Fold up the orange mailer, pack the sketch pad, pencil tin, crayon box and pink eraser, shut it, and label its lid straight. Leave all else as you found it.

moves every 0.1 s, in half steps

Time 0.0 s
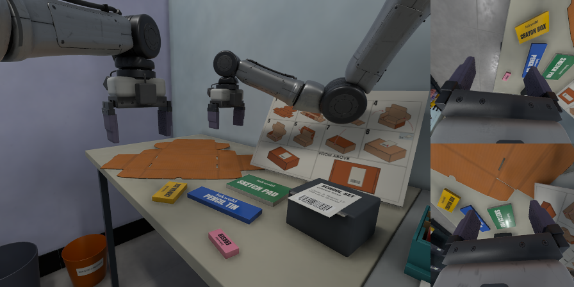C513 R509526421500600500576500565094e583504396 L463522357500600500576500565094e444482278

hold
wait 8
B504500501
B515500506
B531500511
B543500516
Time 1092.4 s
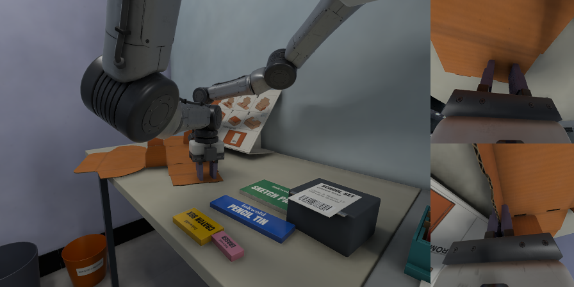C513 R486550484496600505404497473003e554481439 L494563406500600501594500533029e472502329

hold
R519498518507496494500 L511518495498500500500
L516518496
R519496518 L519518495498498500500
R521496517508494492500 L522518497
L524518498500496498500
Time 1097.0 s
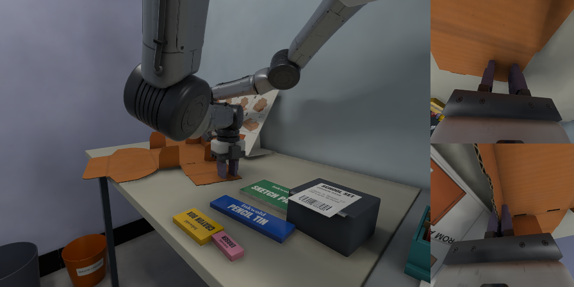C513 R490550486495600504408497460003e558481441 L510563410500600500588500547028e483503335

hold
hold
hold
hold
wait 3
R517496518507496494500
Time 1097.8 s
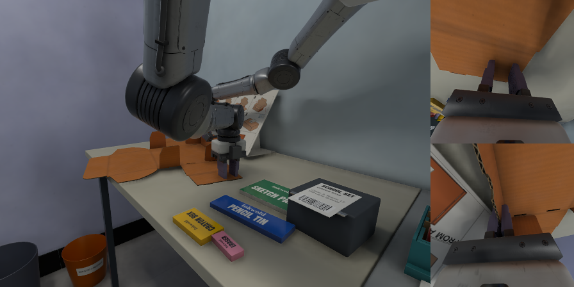C513 R490550487495600504409497459003e558481441 L510563411500600500588500548028e484503335

hold
L509516496
L505510495
L499504494
L492492492
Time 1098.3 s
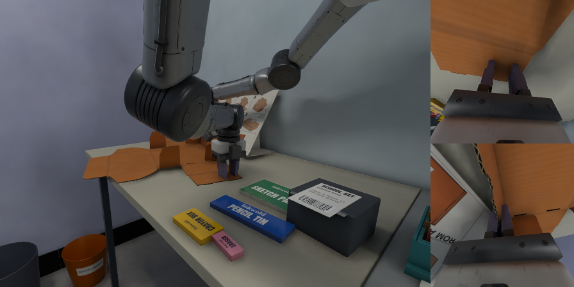C513 R490550487494600504409497459003e558481441 L510563410500600500588500547029e483503335

L483480490
L458478488
L434488484
L424500478
L435506481
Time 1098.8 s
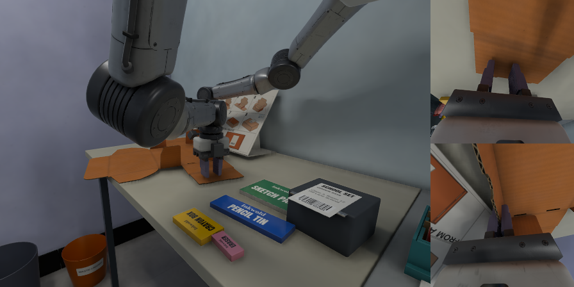C513 R490549487495600504409497459003e558481441 L495560404500600500588500547029e474503328

L463514491
L490522500
L508524506
L513522509
R515496517507496494500 L516518508500498500500
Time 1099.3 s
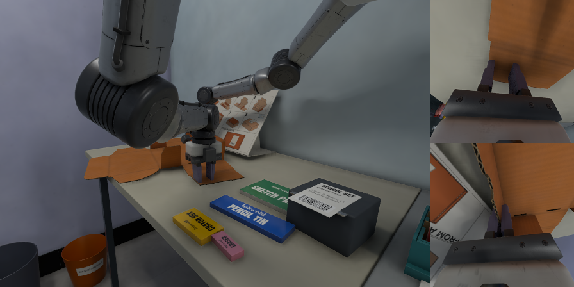C513 R490549487495600505409498458003e558480441 L492563403500600500588501547029e472503326

L523518511
R517496518507494494500 L530518511500496500500
R517496520507492494500 L534518512501496498500
L538520513501496498500
R520494522507490496500 L543520514501496498500e517502510
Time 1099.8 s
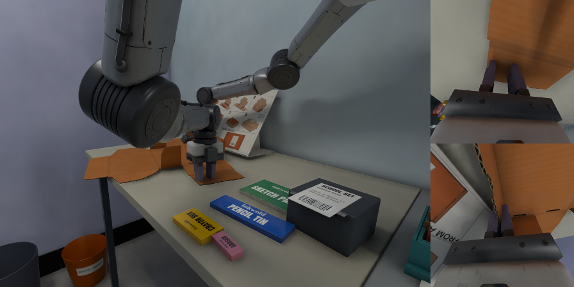C513 R490550487496600504409498458003e558480442 L493563403498600499587502550025e474503327

R520494522507490496500 L547520515501496498500
R522494523507488496500 L551520516501496496500
L556520517501496496500
R522492523507488496500 L556520517501496498500
R523492525507488494500 L555520515501496498500
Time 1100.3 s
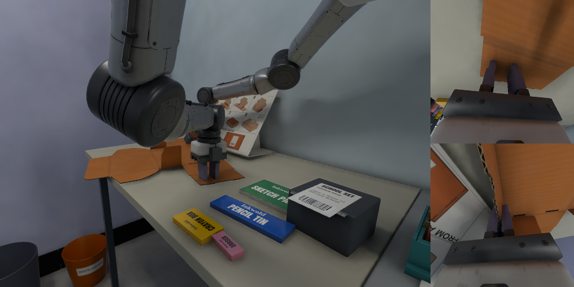C513 R490550487495600504411497455004e559480442 L495563405498600499585503553025e475503329

R523492525507488494500 L557520515
R525492525509488494500 L557520515503498495500
R525492527509488496500 L557520515503496495500
L555520513
R525492527509488494500 L555520513501496496500
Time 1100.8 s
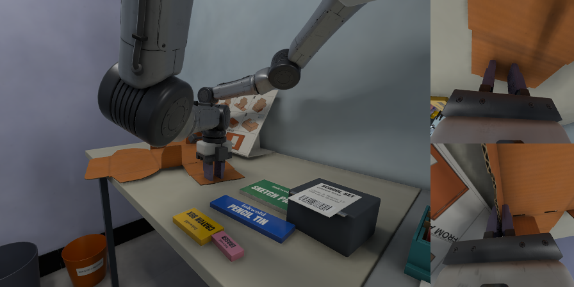C513 R490550487494600503412496452005e559480442 L500563406498600499584502555025e478504330

R525492527
L544520512501498498500
hold
hold
R523488527511494493500
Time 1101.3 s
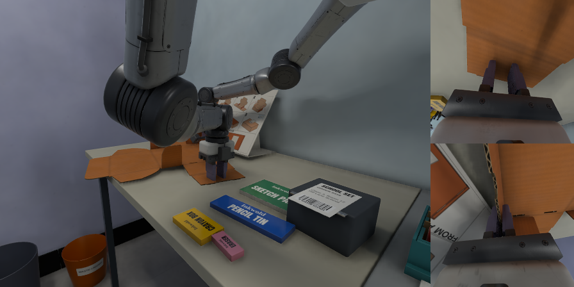C513 R490550487494600503413496451006e559480442 L501563406498600499583502556026e480504331

R523484525511496495500
R521482526513496495500
R519482526
R517480525513494495500
R515480525514496497500
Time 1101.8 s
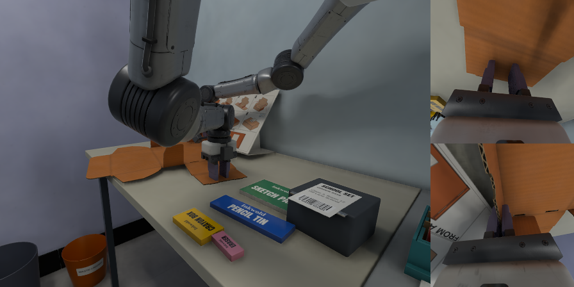C513 R491547487493600507412497453005e561481442 L503563407500600500583500556028e480504331

R515482525
hold
R514490523
hold
hold
hold
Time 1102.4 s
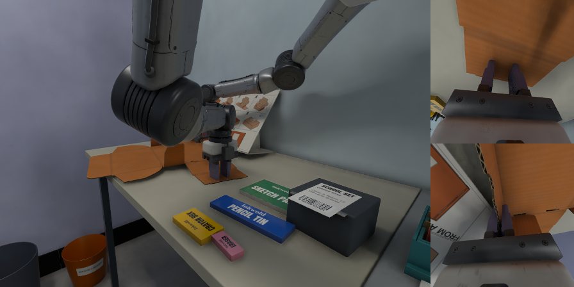C513 R491547488493599508412497454004e562481443 L504563408500600500583500556028e481504331

hold
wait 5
R516490521 L517518496498500499500
R516490521507490494500 L524518498498498499500
R518490522 L529520501
R518490522509490494500 L533520502500496500500
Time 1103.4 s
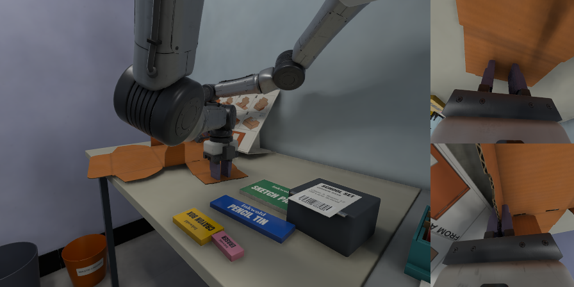C513 R491546488493599508412497453004e563481443 L505563408500600500582500558028e482504332

R518490522509490494500 L538520503500496500500
R520490522507490494500 L540520504500496498500
R520490524507490494500 L543520506500496498500
R520490524507490494500 L543520506
L545520507500496498500
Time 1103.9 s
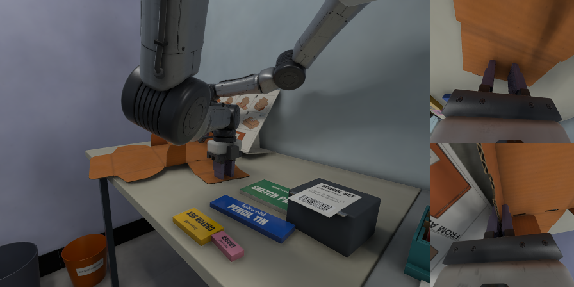C513 R491546488493599508413497451004e563481443 L507563409499600500580501560027e484504333

R520490524509490494500 L545520507500496498500
R520490524 L546520509500496498500
R520490524507490494500 L543520508500496500500
R520490524507490494500 L541520506
hold
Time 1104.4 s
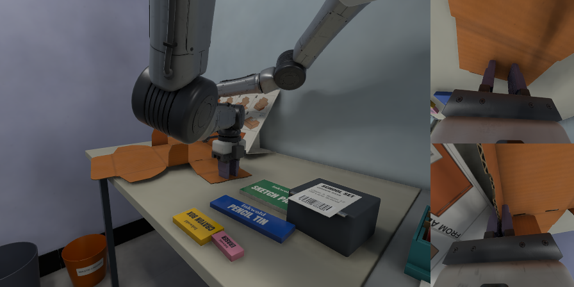C513 R492546489492599508414497449004e564481444 L511563410499600500578501563027e487504335

L532520504
L528520503500500498500
hold
hold
hold
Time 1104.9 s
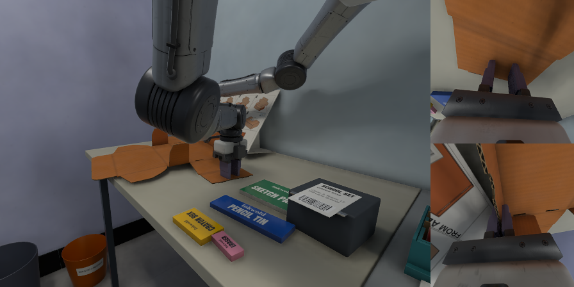C513 R492546489492599508414497449004e564481444 L512563411499600500578500563027e488504335

hold
hold
hold
hold
hold
hold
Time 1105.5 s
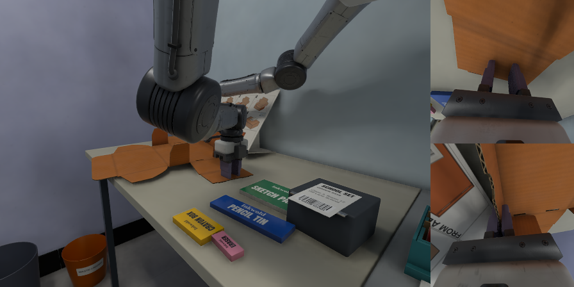C513 R492546489492599508414497449004e564481444 L512563411499600500577500563028e488504335

hold
hold
L522520499
R519492520506492492500 L525518502500498498500
L528520503
R521492519506490492500 L530520505500498498500
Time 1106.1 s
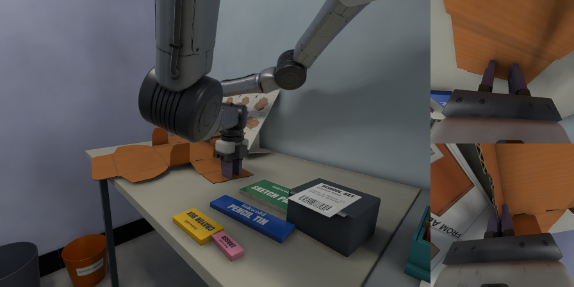C513 R492546489492599508414497448004e564481444 L513563411500600500577500564027e489503336

L533520506500498500500
R521492519 L535520508500496498500
R521492519506490492500 L535520510
R522492521 L538520511
L538520513500498500500
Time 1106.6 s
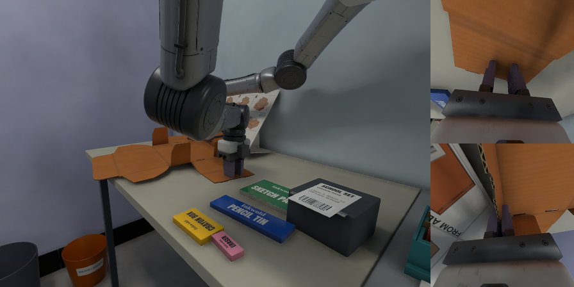C513 R492545490492599508415497447004e565480444 L515563412499600500575501566026e491503337

R524492521 L538520513500496498500
R524492521507490494500 L541520515e512494514
R524492521 L541520515501498498500e508492516
R524492521506490492500 L541520516501498498500e509492518
L541520516501498498500e511492518
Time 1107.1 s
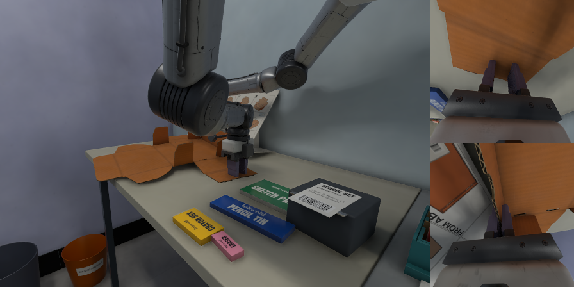C513 R493545490491599509416497446004e565480444 L518563414500600500574500567027e491502340

R521494517
hold
hold
hold
hold
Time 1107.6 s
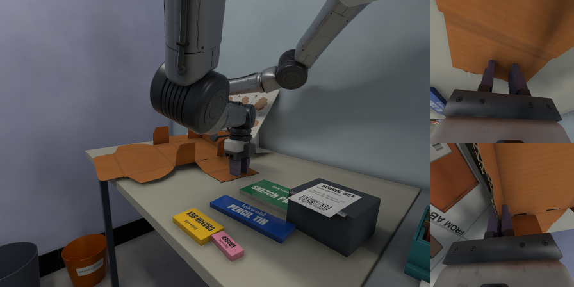C513 R493545491491599509417497445003e565480444 L519563415500600500573500568028e491501341

hold
hold
hold
hold
hold
R522498513504494491500 L514518499498498500500
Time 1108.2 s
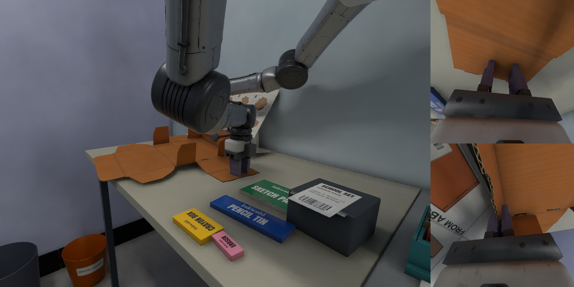C513 R493544491490599509417497444003e566480444 L520563416500600500573500568029e491501341

L518518499e502496508
L521520503500498500500e499494511
R519496512504494491500 L519520501500498500500e500494510
R519496512504494491500 L519520503500496500500e505494511
L522520505e505494511
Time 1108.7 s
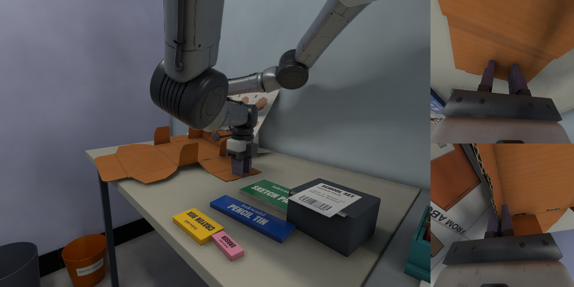C513 R494544491490599509418497443003e566480445 L521563416500600500572500569029e491499344

R519498512504494491500 L522520505500496500500e507494513
L521520503500496500500e507492513
R517498510502494493500 L524520504500496500500e507492513
R517498510502494493500 L521520503500496500500e507494513
hold
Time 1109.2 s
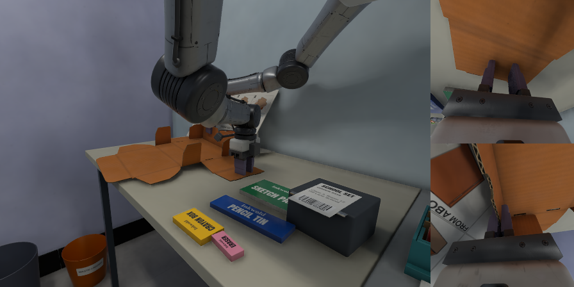C513 R494545492491599509419498441003e566480445 L524563418500600500570500571028e490497347

hold
L514520499
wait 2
R512502507500496492500
R512508507500498490500 L512518497
R510512508498498490500
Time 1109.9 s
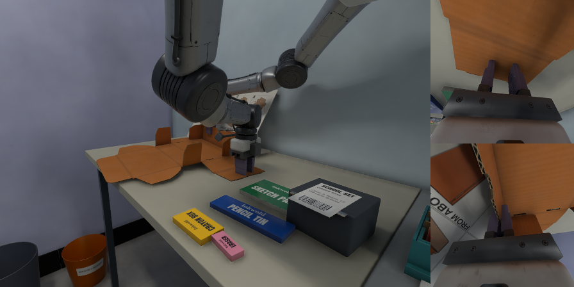C513 R494545492491599508419498441003e565480445 L524563418500600500570500572028e490497347

R512514505498498490500 L509518496
R512514505
R511514503500500490500 L507518494
R509514504498500490500 L504518493
R509516502496500491500 L502516493
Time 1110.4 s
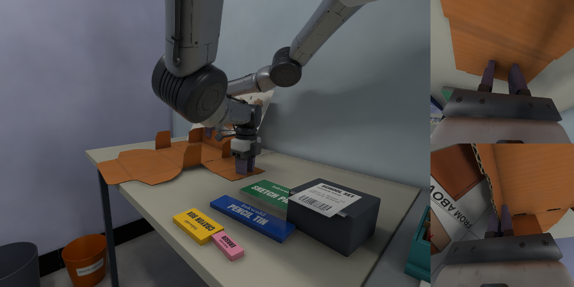C513 R493549493495600505419499441003e559479444 L524563418500600500569500572028e490497347

R509516502
R509516502498502492500 L500516492
R506516500498502490500
R506516499496502491500 L498516490
R501512496 L492516485
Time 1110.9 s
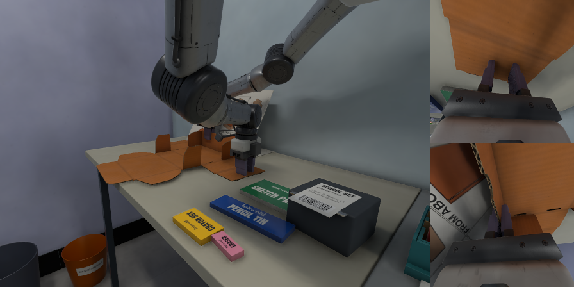C513 R493552493497600502419499441003e552476442 L524563418500600501569500572028e489497347

R498506490 L487516481
R492502485 L482516476
R487502483 L477516475
R483500484 L478516477
R483500484 L478516477
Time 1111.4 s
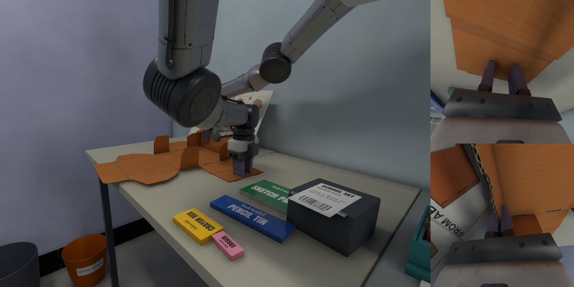C513 R491553491499600502419500442003e549476441 L522563416500600500570500572029e486498344

R483500484 L478516477
R485500483 L478516477
hold
hold
hold
